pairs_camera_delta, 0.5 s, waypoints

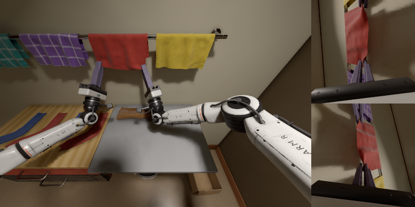R -60 -176 518, -31 -94 9, 27 -18 -95, 7. L -272 -189 508, 12 -98 13, 10 15 98, 8. Base. Head 0 42. Camera 1299, 0 -74 -67

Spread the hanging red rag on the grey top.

R: position x=+0 y=+2 z=-6 rotation rx=-2.5 ry=+0.7 rz=-0.7 grip=-1 | L: position x=+0 y=+3 z=-5 rotation rx=-2.5 ry=-0.3 rz=+0.4 grip=-5 | base forward=+0 left=+0 turn_left=+0.0
